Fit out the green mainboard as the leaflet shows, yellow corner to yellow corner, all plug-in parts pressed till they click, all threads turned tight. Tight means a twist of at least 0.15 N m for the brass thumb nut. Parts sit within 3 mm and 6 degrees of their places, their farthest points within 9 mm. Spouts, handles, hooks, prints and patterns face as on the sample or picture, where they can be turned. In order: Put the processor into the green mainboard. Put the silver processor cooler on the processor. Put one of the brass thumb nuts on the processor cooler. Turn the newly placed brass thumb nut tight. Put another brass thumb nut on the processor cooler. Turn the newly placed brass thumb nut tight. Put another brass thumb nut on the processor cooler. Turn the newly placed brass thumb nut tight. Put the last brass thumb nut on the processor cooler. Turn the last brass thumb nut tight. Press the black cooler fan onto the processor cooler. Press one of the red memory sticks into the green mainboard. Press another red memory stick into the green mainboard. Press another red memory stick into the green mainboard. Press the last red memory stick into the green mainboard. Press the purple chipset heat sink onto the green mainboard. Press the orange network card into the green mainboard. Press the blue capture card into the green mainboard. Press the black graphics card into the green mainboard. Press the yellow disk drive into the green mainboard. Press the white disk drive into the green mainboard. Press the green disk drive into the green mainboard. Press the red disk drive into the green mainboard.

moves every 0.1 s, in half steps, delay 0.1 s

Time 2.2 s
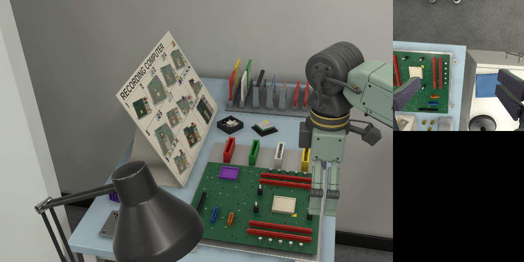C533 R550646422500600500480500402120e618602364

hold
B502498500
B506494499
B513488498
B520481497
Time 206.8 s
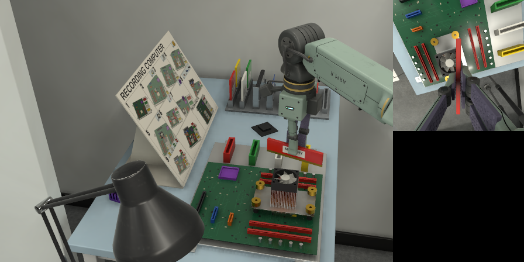C533 R548656472501600501553499585006e601609398

R462544410498472501500
R467564418498476501500
R473578433498480501500
R482584458498488501500
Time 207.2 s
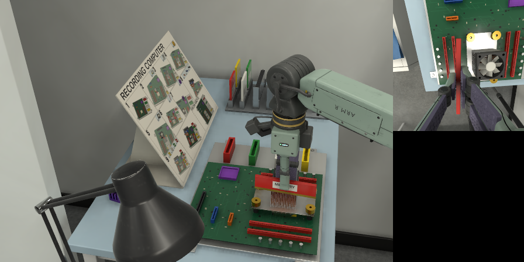C533 R539666450501600501532499595006e609614393

R490584478499494503500
R495564493
R497540499
R500518500500500500500
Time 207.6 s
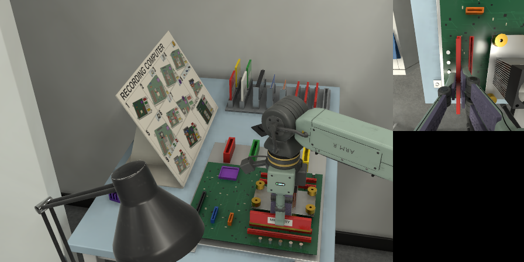C533 R536683444500600500526500597006e610622392

R501506502
hold
hold
R501504502
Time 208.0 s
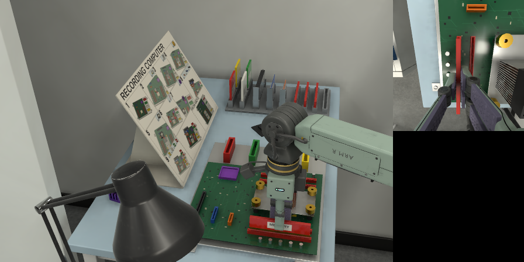C533 R536685444500600500526500597006e610623391

R501508502
R499512503
R498514501
R500520500
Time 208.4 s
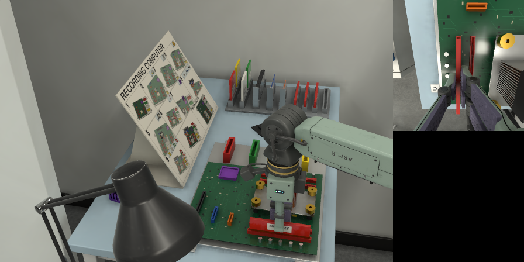C533 R536687444500600500526500597006e610624391

R500522500
R501528502
R501534502
R501536502
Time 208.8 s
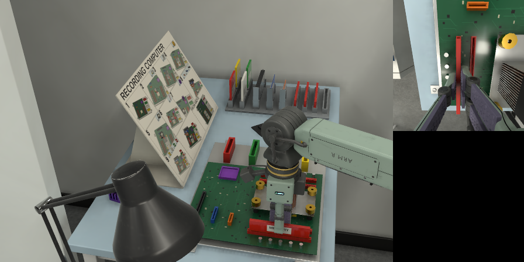C533 R536688444500600500526500597006e609625392

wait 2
R501526502
R501516502
R501506502
R501496502
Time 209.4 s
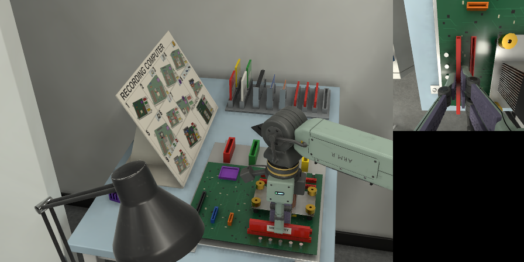C533 R536688444500600500526500597006e610624391

R501494502
hold
hold
R501494502500500500510
R501494502500500500508
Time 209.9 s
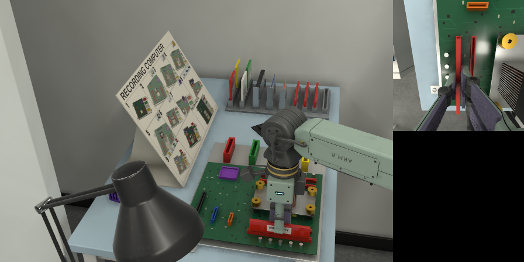C533 R536688444500600500526500597006e610624391

hold
hold
R499494498
R500482500
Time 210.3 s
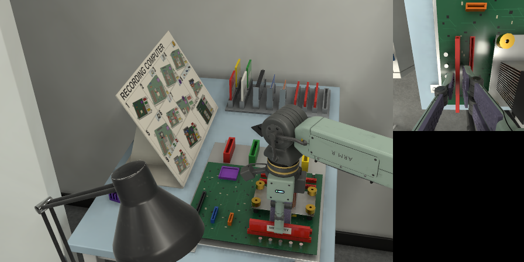C533 R536687444500600500526500597014e610624392

R501458504
R505432513500504500500
R511418530500510500503e490466508
R518416553500516500500
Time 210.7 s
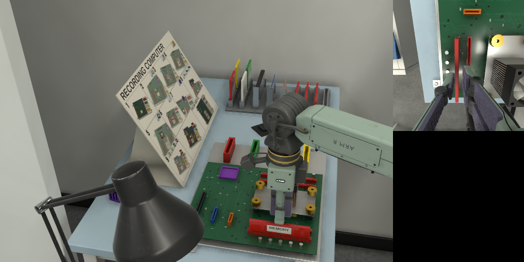C533 R537678445500600500527500596014e610619392

R524428574499522498500
R529442589499526498500
R532460597502528499500
R534472603502530499500
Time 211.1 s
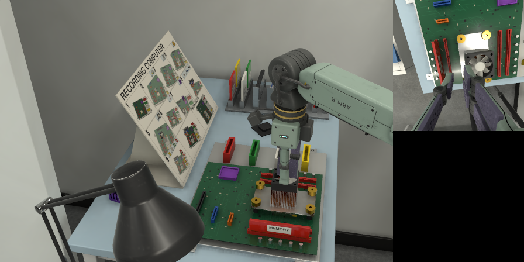C533 R542662460500600499541501591017e604611396

R535484604501530497500
R535492604501530497500
R536498606502532499500
R536502608502532499500
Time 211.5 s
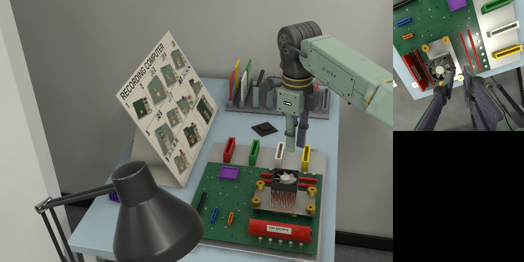C533 R549658482501600499560500580017e591606403

R535506606502532499500
R535510606502532499500
R536512608502532499500
R535514604500530500500
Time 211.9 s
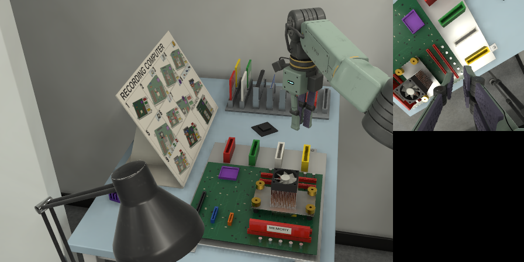C533 R556659502501600500576500565017e575603417

R535516604502530499500
R535520604502530499500e435504599
R535522606502530499500
R535524606503532501500
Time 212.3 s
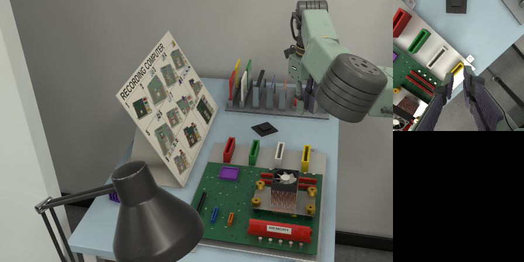C533 R564662528501600499590500544017e560601438

R534522603503530501500
R537524604502530499500
R533526601502530499500
R534530603502530499500
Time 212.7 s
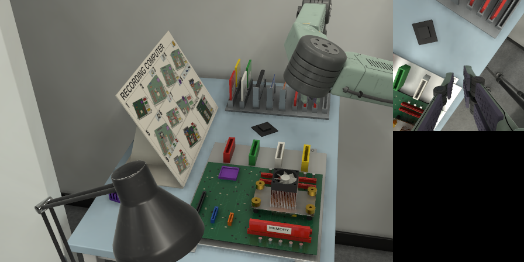C533 R572667550501600499597500523017e551602463

R533530605503532501500
R534530603503530501500
R534532603502530499500
R532534601502530499500
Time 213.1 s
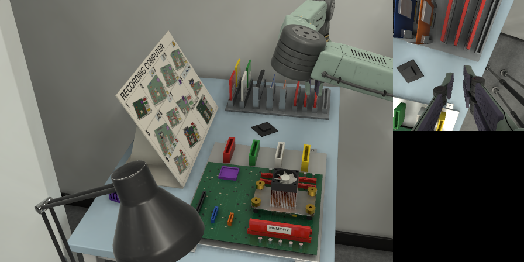C533 R580674572501600499600499500017e549606488

R529534594503528501500
R526530580503524501500
R519526557503516501500
R510522533500510500500
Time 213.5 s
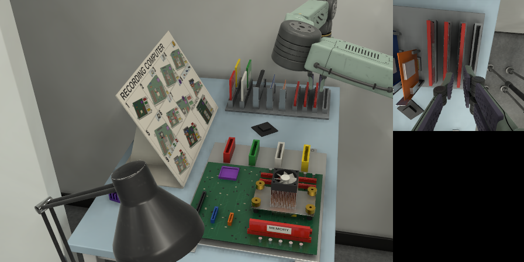C533 R587681592501600499598499479017e552612509

R501514515
hold
hold
hold
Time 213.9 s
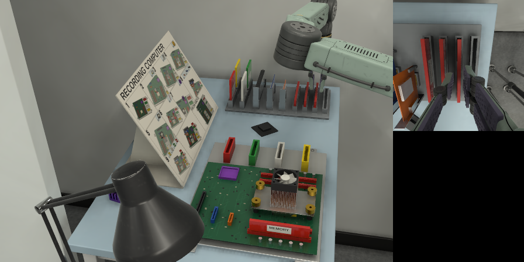C533 R588684597501600499597499475017e554614514

R500506500
R500514500
R502524499
R502528499
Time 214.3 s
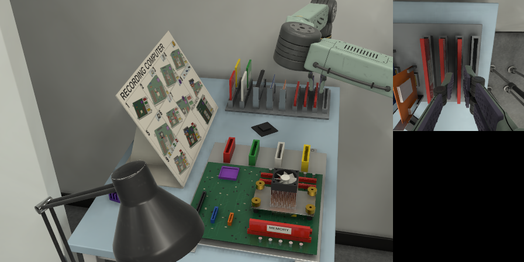C533 R588685597501600499597499475017e553615514

R499526498
R499518498
R500510500
hold
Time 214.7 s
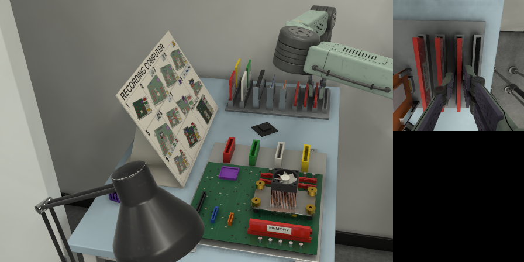C533 R588691596501600499597499475017e553617514

hold
R500500500502500499483
hold
hold
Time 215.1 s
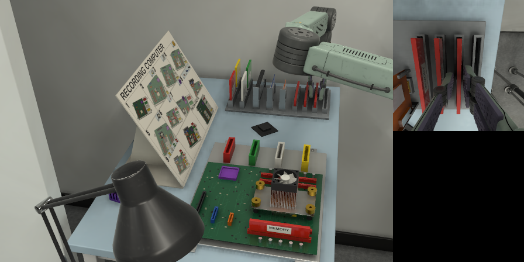C533 R588691597501600500597499475017e553617514

hold
hold
hold
hold
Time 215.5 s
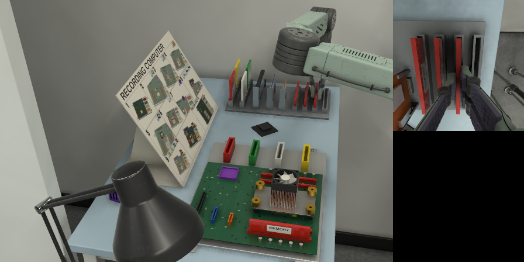C533 R588691597501600500597499475007e553617514

hold
hold
hold
R500486500
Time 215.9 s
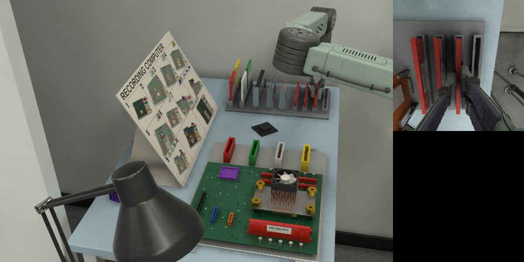C533 R588691597501600500597499475006e553617514

R500472500
R499460498
R498458494
R492462479498494501500
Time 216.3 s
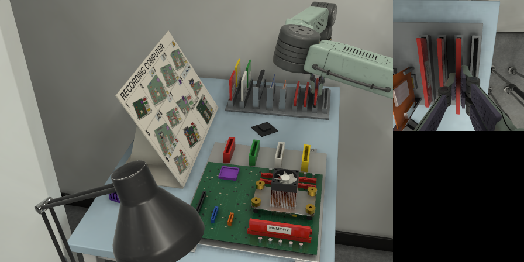C533 R588686596501600500597499475006e553615513

R486472456498486501500e486486458
R475470433500478500500
R468464414500474500500
R465462402500470500500
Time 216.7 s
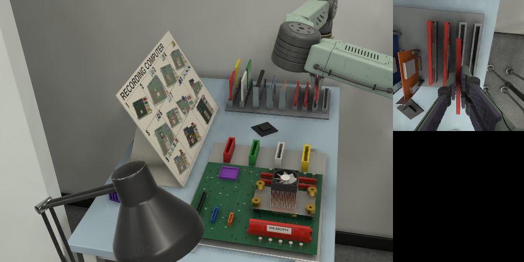C533 R585679588500600500599500484006e551611504

R466464397497468499500
R466464397497468499500
R465466396497468499500
R465468396497468499500
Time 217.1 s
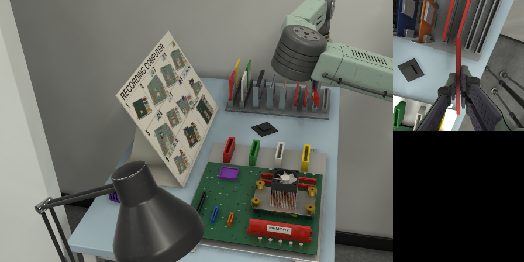C533 R578671567500600501600500507006e549604480

R464470398498470501500
R464470398498470501500
R466472397499468498500
R463474394499466498500
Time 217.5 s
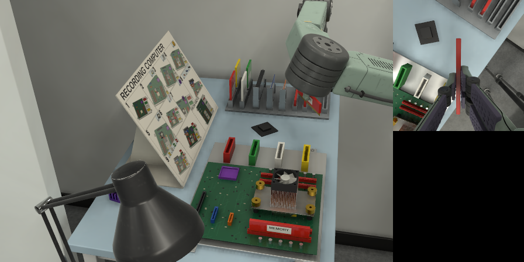C533 R571665547500600501596500527006e553600455

R463474394497468499500
R463476394498468501500e557506395
R464480392498468501500
R462482393497466499500
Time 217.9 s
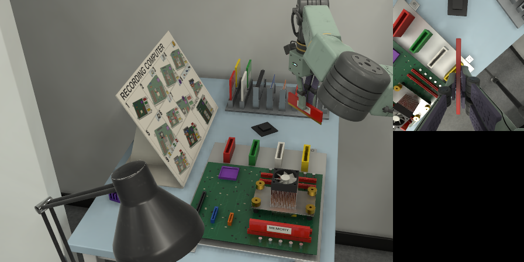C533 R563658522500600501586500551006e564600431

R463484394497466499500
R462488393500466500500
R461492391500468500500
R463496394498468501500
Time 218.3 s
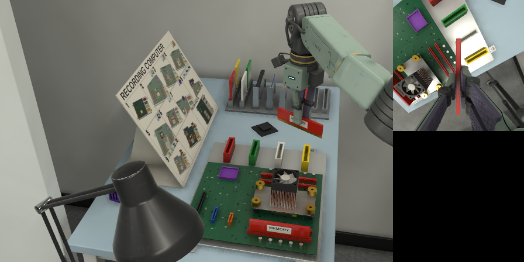C533 R555655499500600501570499571006e580603412

R465502394498466501500
R464510392498466501500
R462518393498468501500
R465532400498470501500
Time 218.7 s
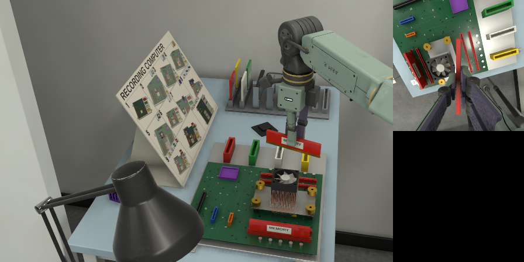C533 R547656476500600501551499586006e596607401

R467546406500470500500
R472564419500476500500
R478582436498480501500
R485592459498486501500
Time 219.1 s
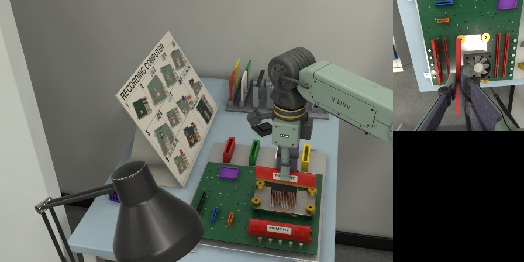C533 R540665456501600501532499595006e606613394

R492590479
R497568493e500540494
R500540500
R501518502
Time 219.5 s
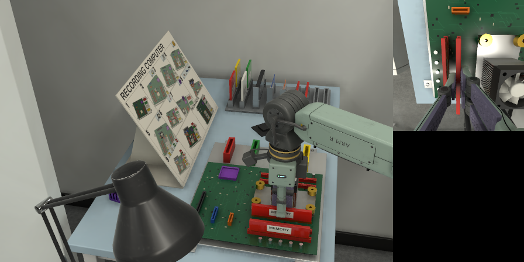C533 R538683450501600500526500597006e608622392

hold
hold
hold
R498504501500498500500
R498510501
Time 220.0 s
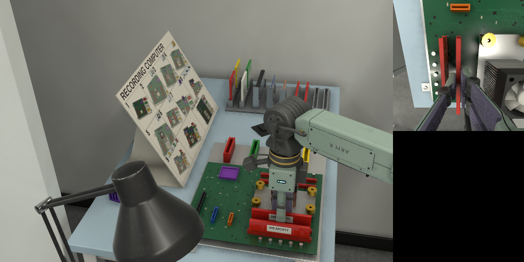C533 R538685450500600500526500597006e608624392

R498512501
R500514500
R500518500
R500522500
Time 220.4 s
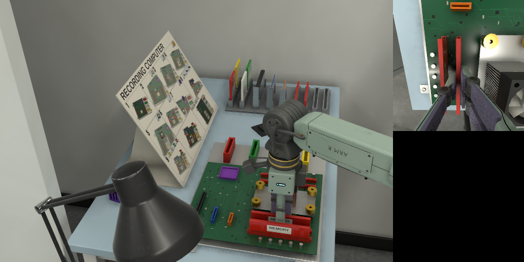C533 R538687450500600500525500597006e607625392

R500530500
R500536500
hold
R500538500
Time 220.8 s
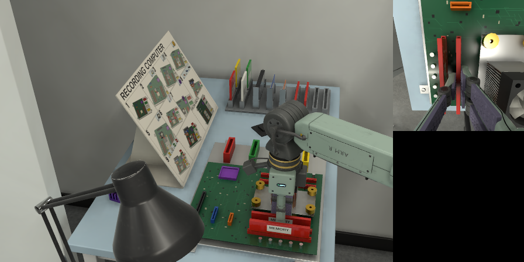C533 R538688450500600500525500597006e607625392

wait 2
R500528500
R500518500
R500506500
R500498500
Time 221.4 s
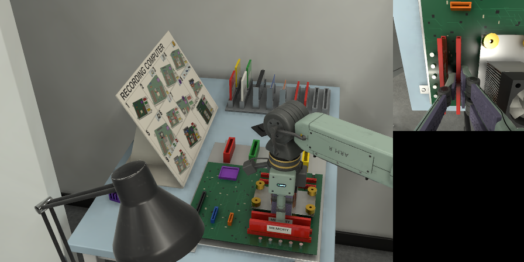C533 R538688450500600500525500597006e607625392

R498496501
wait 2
R500496500500500500510
R500496500500500500508
hold
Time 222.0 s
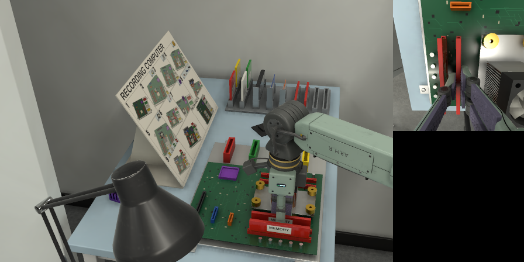C533 R538688450500600500525500597007e608624392

hold
R500494500
R500482500
R500460500
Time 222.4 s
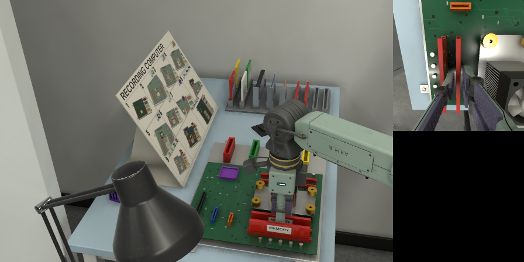C533 R538687450500600500525500597014e608624392

R500436500
R501426508500502500500
R507432523500506500500
R514446548499514498503
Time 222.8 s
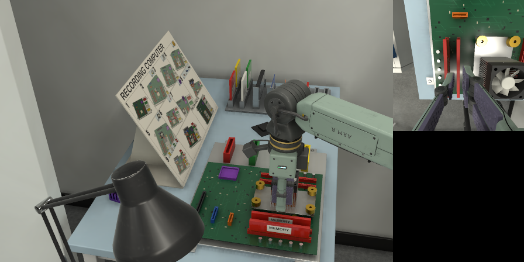C533 R538675451500600500526500597014e608618393

R521460578499524498500
R526476599500530500500
R530488604500532500500
R530494604502532499500e432496534
